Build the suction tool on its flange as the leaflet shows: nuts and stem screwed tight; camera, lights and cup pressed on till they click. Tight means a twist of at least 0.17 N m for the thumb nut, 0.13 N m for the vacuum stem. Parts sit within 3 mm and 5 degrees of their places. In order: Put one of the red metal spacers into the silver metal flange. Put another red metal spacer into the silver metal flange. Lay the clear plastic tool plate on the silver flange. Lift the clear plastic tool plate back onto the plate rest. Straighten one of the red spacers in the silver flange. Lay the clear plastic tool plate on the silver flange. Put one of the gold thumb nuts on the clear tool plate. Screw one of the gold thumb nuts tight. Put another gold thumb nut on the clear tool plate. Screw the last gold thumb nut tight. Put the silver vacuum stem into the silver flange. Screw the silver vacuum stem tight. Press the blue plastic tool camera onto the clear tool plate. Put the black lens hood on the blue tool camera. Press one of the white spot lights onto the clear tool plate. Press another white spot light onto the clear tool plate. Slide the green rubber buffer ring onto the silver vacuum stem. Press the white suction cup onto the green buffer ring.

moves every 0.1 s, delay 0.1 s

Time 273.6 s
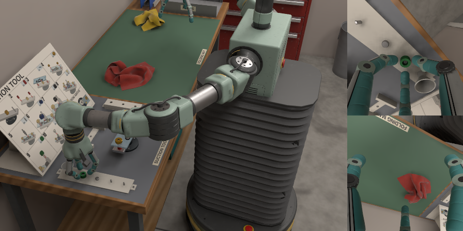C538 R503681658500600500464500407142t500418647i571541647m429541647e548647705 L422740478500600500449500414030t500523647i520488647m480488647e490672462

hold
hold
hold
Lt500494500i495503500m505503500
hold
Lt500494500m505503500
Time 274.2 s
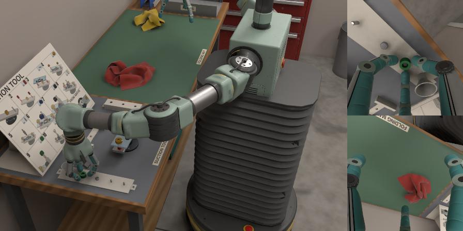C538 R503681658500600500464500407142t500418647i571541647m429541647e548647705 L422740478500600500449500414024t500519647i517490647m482490647e490672462

Lt500494500i495503500m506503500
Lt500494500i495503500m505503500
Lt500499499i499501499m506503499
Lt500496498i496503498m504502498
L502499501t500493496i492505495m508504495
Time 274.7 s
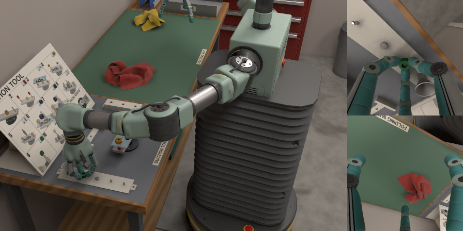C538 R503681658500600500464500407142t500418647i571541647m429541647e548647705 L422740478500600500449500414017t500516647i516491647m487492648e490672462

L502498501t500493497i492504496m506504496
L502495501t500495498i493503497m505503497
L501492501
L501488501
L502482501500499500500
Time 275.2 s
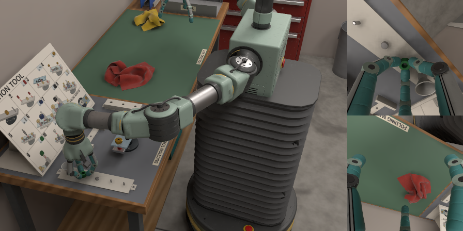C538 R503681658500600500464500407142t500418647i571541647m429541647e548647705 L422739478500600500449500414016t500516647i515491647m487493647e490672462

L503473502500497501500
L507463507500493500500
L512452515500488500500
L520447525500484500500
L527448535500480500500e506483497
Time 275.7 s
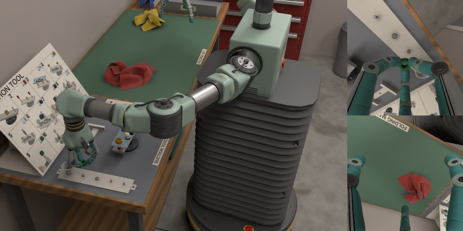C538 R503681658500600500464500407142t500418647i571541647m429541647e548647705 L425724482500600500460500409016t500515647i515491647m487493647e493667461

L534455543500478500500t500494498i494505497m506503497e506485497
L538462549500476499500i493505497m507504497e503486500
L540470552500475499500t500493497i492505496m507504496
L542475554500475499500i492505496
L542481555500475499500
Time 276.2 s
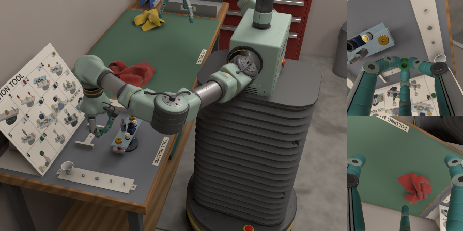C538 R503681658500600500464500407142t500418647i571541647m429541647e548647705 L439709501500600499493499400016t500515647i515491647m487492647e495662459

L541487554500476499500
L535496545501479499500
L525505532501485499500
L514509518501491500500
L507507508
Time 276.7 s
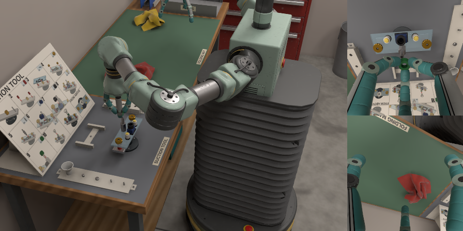C538 R503681658500600500464500407142t500418647i571541647m429541647e547647705 L452707518500600499519499402015t500515647i515491647m487492646e493661462

hold
hold
L501499500
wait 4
L501499500
hold
hold
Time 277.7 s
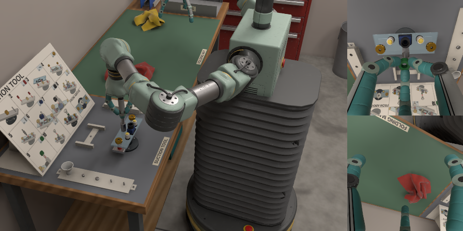C538 R503681658500600500464500407142t500418647i571541647m429541647e548647705 L452709519500600500521500402015t500515647i515491647m487492646e492663462

L501502499500500499500
L501504498
L501507498
L501508499
L501512500
L501515500
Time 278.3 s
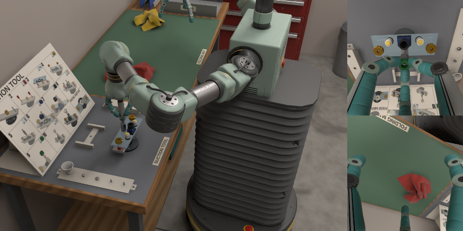C538 R503681658500600500464500407142t500418647i571541647m429541647e548647705 L452711518501600500521500402015t500515647i515491647m487492646e492664461

L501515500
L501512500m506504498
L501507500
hold
hold
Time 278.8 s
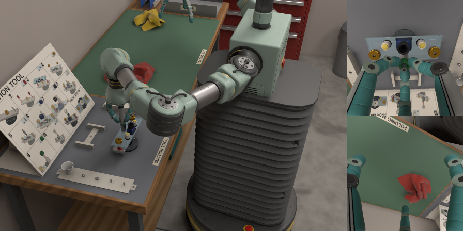C538 R503681658500600500464500407142t500418647i571541647m429541647e547647705 L452717518501600500521500402015t500515647i515491647m487492647e492666461

hold
Lt500497498i496503498m503502498
L501498501t500499500i500500501m501500500
Lt500502500i501499500m499499500
L501497500t500503500i502499500m497499500
L502494500t500504500i503498500m496498500
L502490500t500508500i507496500m493496500
L502483501t500515500i513493500m487492500
L500477500i510494499
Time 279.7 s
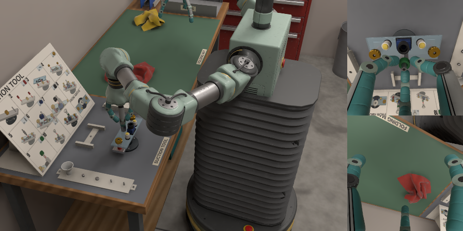C538 R503681658500600500464500407142t500418647i571541647m429541647e547647705 L452715518501600500521500402028t500522647i520488647m481489647e492665461

L494470495500503500500
L487468488500505500500
L473477477500509500500e499486504
L461490467500512500500
L453505460499514501500
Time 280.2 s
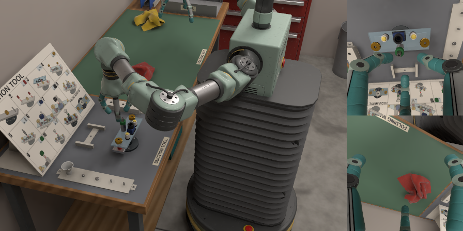C538 R503681658500600500464500407142t500418647i571541647m429541647e547647705 L447705513501600500514500401050t500533647i528483646m472483647e492660462

L451514457499514501500
L452521457499514501500
L452524458500514501500
L453527459500514501500
L455530461500514501500
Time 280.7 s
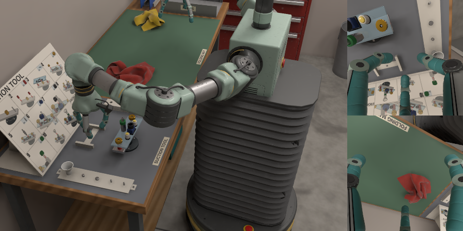C538 R503681658500600500464500407142t500418647i571541647m429541647e548647705 L426712496501600500494501400050t500533647i528483646m471483647e488662466

L458533464499513502500
L464534468499512502500
L474531477499509502500
L485524487499506501500
L494514495
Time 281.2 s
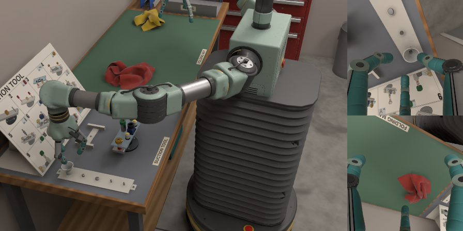C538 R503681658500600500464500407142t500418647i571541647m429541647e548647705 L411725482501600500478500402050t500533647i528483646m471483647e481666473

hold
hold
hold
hold
L502503500
L502508500
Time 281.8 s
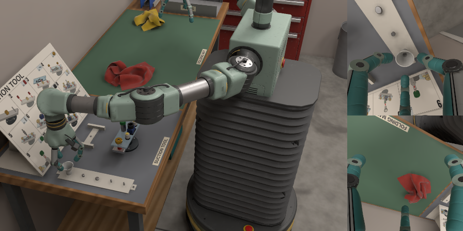C538 R503681658500600500464500407142t500418647i571541647m429541647e548647705 L409729481500600500475500403050t500533647i528483646m471483647e479668475

L502516500
L502520501
L502522500
L503520501
L503515500
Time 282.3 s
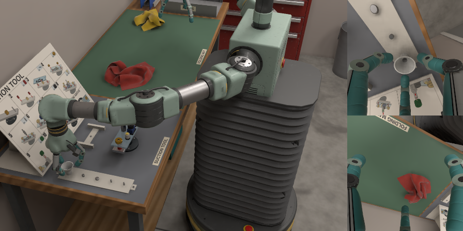C538 R503681658500600500464500407142t500418647i571541647m429541647e548647705 L409736481500600499476499403050t500533647i528483646m471483647e479672474

L502510501
hold
L501501501
hold
hold
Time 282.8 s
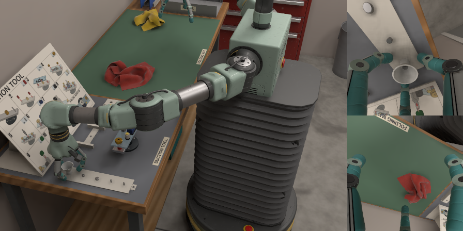C538 R503681658500600500464500407142t500418647i571541647m429541647e548647705 L409741481500600499476500403050t500533647i528483646m471483647e479673474

hold
hold
hold
L502497501
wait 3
Lt500495499i497502500m505503499
Lt500494499i496503500
Lm505503499
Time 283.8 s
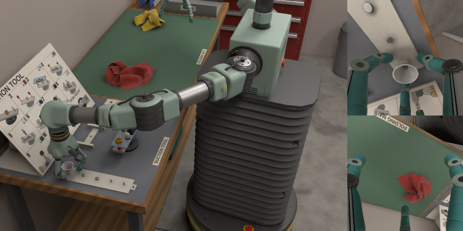C538 R503681658500600500464500407142t500418647i571541647m429541647e548647705 L409740481500600499476500403047t500531647i527484646m473484647e479673474

Lt500496500i496502500m504503500
Lt500496500i496502500m504502500
Lt500496500i496502500m504502500
Lt500496500i496502500m504502500
Lt500496500i496502500m504502500
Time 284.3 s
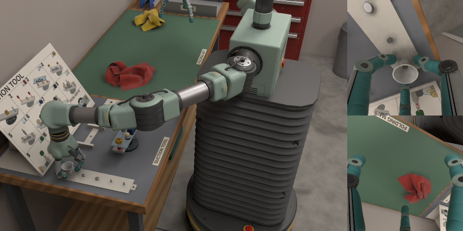C538 R503681658500600500464500407142t500418647i571541647m429541647e548647705 L409740481500600499476500403033t500524646i522487646m479488646e479673474

Lt500496500i496502500m504502500
Lt500496500i496503500m504502500
Lt500496500i496503500m504503500
Lt500496500i496503500m504503500
Lt500496500i496502500m504503500
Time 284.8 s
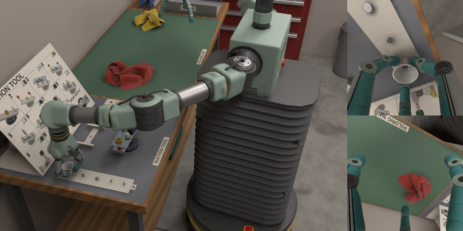C538 R503681658500600500464500407142t500418647i571541647m429541647e548647705 L409740481500600499476500403020t500518646i516491647m485491647e479673474

Lt500496500i496502500m504502500
Lt500501500i495502500m502501500
Lt500496498i494503497m506503497
Lt500491496i489507493m512507493
hold
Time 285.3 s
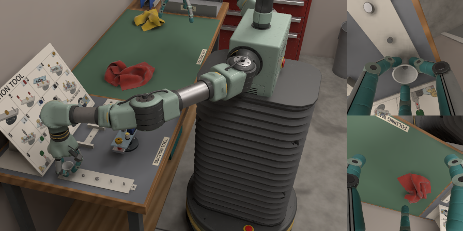C538 R503681658500600500464500407142t500418647i571541647m429541647e548647705 L409740481500600499476500403014t500515646i513493647m487493647e479673474

Lt500492496i490506494
L502496501
L502493501
L502489501t500492496
L502485501
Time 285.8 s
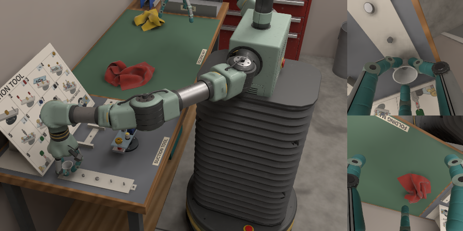C538 R503681658500600500464500407142t500418647i571541647m429541647e548647705 L409739481500600499476500403013t500515646i512493646m488494646e480673474

L503478501
L505469503t500491496i489507494m512507493
L511459508t500490495i487508492m513508492
L518452515500501500500t500489495i486508492m514508492
L528451523
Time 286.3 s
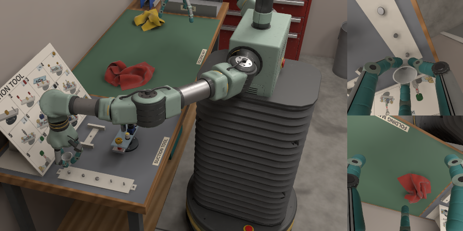C538 R503681658500600500464500407142t500418647i571541647m429541647e548647705 L412726483500600500475499403012t500514646i512493646m489494646e482667472

L535455530m514508492
L541462535
L545468538e516489486
L548474540e513490489
L549478541500501499500
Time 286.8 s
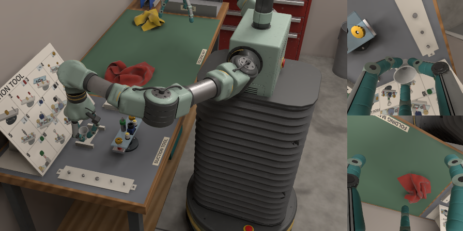C538 R503681658500600500464500407142t500418647i571541647m429541647e548647705 L428711497499600499475499403011t500514645i512493646m489494646e490661464

L550482542
L550485542
L548491541
L544497538
L533505528500501499500
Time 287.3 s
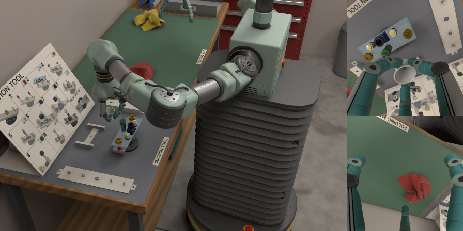C538 R503681658500600500464500407142t500418647i571541647m429541647e547647705 L448706514499600499474499403011t500514645i512493646m489495646e493660462

L521509518i487509492
L511508508
hold
L502500501501500500500
hold
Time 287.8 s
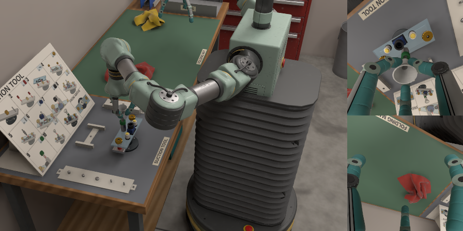C538 R503681658500600500464500407142t500418647i571541647m429541647e547647705 L453709518500600499473499404012t500514646i513493646m488495646e492661462

hold
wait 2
L501499500t500489494i486510491m515506491
hold
hold
L500502500
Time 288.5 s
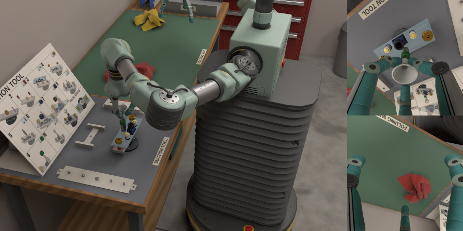C538 R503681658500600500464500407142t500418647i571541647m429541647e547647705 L453709519500600499473499404012t500514646i513493646m489494646e492661462

L499504500
L499506499
L500505500
L501504500
L501504500
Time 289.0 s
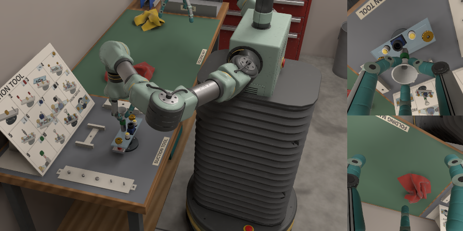C538 R503681658500600500464500407142t500418647i571541647m429541647e547647705 L452711518500600499473500404012t500514646i514493646m489494646e492662462

hold
hold
hold
L501503500
L501506500m514506493
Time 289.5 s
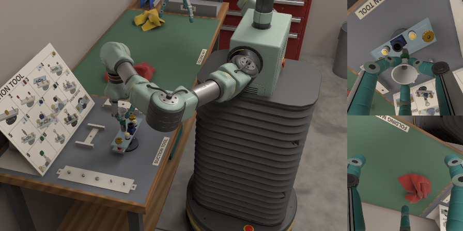C538 R503681658500600500464500407142t500418647i571541647m429541647e547647705 L452712518500600499473500404012t500514645i514493646m489494645e492663462

L501509500
L501510500
L501511500
L501512500499500500500
hold
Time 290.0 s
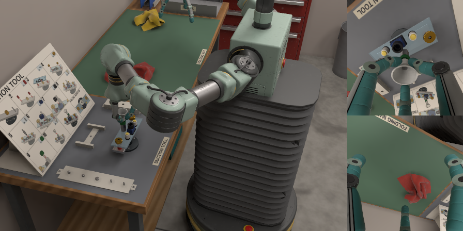C538 R503681658500600500464500407142t500418647i571541647m429541647e547647705 L452715518500600499473499404012t500514645i514493646m489494645e492664461

hold
L501507499i483508492m514507492
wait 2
L501503499
L501500499
L501498499
L501497499
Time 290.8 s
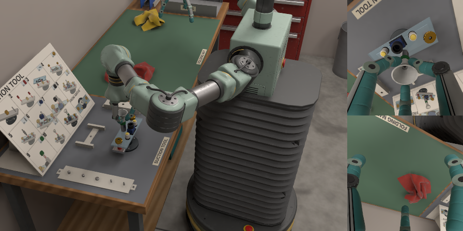C538 R503681658500600500464500407142t500418647i571541647m429541647e547647705 L452715518500600499473499404012t500514645i514493646m490495645e492664462

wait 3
Lt500495498i491505496m507504496
L501499500t500501500i500501500m501500500
Lt500502500i501499500m499499500
L501498500t500503500i502499500m498499500
Lt500503500i503498500m497498500
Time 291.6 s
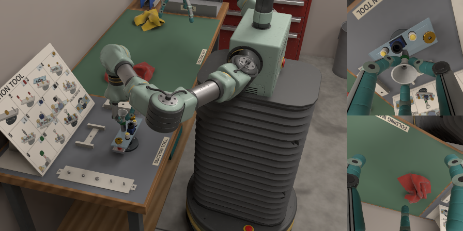C538 R503681658500600500464500407142t500418647i571541647m429541647e547647705 L452714518500600499473499404015t500516646i516492647m488493646e492664462

Lt500508500i507496499m491495500
L502497500t500515501i513492500m485491501
Li511493500
L502496501i507495500
L501496501
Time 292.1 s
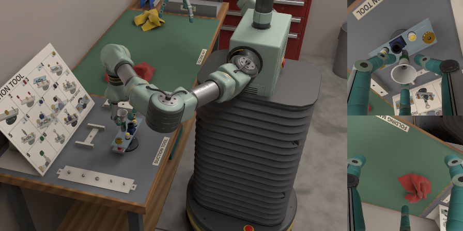C538 R503681658500600500464500407142t500418647i571541647m429541647e547647705 L452714518500600499473499404046t500531647i527485647m474485647e492663462

L501491501t500501500m498499500
L501485500t500501500
L501475500
L501465500
L503455501e499477507
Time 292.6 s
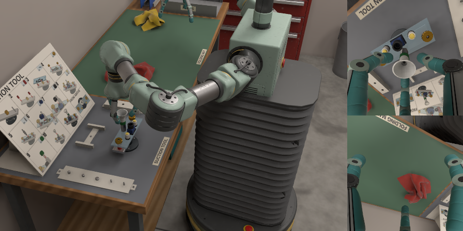C538 R503681658500600500464500407142t500418647i571541647m429541647e547647705 L452709518500600499473499404050t500533647i529484646m472483647e492661462

L506448503
L514445506
L523448510
L534463515
L541481518
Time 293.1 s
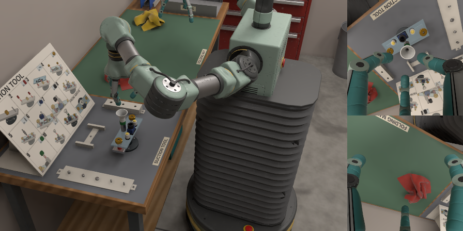C538 R503681658500600500464500407142t500418647i571541647m429541647e547647705 L457688520500600499473499404050t500533647i529484646m471483647e493650465

L537497516
L526505511
L513506505
hold
L502500501
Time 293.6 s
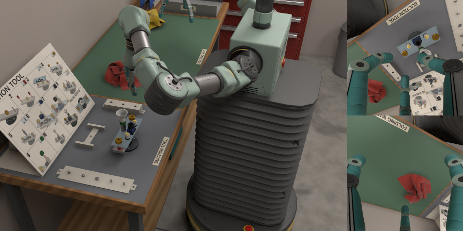C538 R503681658500600500464500407142t500418647i571541647m429541647e547647705 L468687525500600498473498404050t500533647i529484646m471483647e493651465

hold
hold
hold
hold
hold
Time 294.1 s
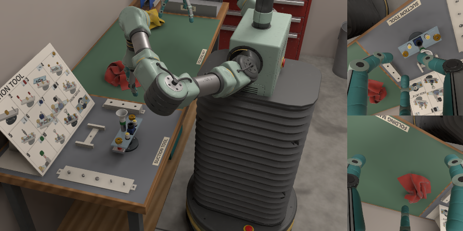C538 R503681658500600500464500407142t500418647i571541647m429541647e547647705 L468687525500600499473499404050t500533647i529484646m471483647e493651465

hold
hold
hold
hold
hold
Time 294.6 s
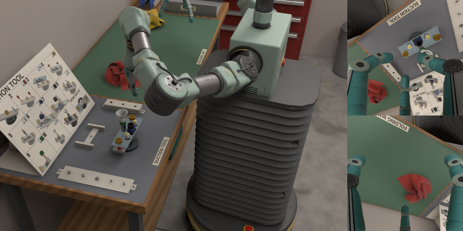C538 R503681658500600500464500407142t500418647i571541647m429541647e547647705 L468687525500600499473499404050t500533647i529484646m471483647e493651465

done
